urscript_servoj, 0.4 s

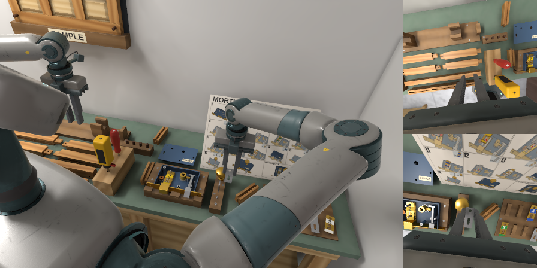R joints 104 30 -114 101 98 -71 52, 606 -142 97, 0 -1 -100, 28 -96 1, 26. L joints 130 72 -117 129 -74 92 70, 426 385 231, -1 0 -100, 28 -96 0, 24. Torso joints 688. Base. Camera -41 -332 805, 69 34 -64, 47 -88 5
servoj([1.8085, 0.5178, -1.9877, 1.7656, 1.7182, -1.2460, 0.9016]) # right
rq_move(204) # right
servoj([2.2671, 1.2628, -2.0429, 2.2523, -1.2886, 1.6012, 1.2283]) # left
rq_move(206) # left
set_torso([0.688])
set_base([0.000, 0.000, 0.0000])

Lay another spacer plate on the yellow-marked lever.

servoj([1.8043, 0.3242, -1.9531, 1.8134, 1.7206, -1.2255, 1.1400]) # right
rq_move(212) # right
set_base([0.000, 0.000, 0.0006])
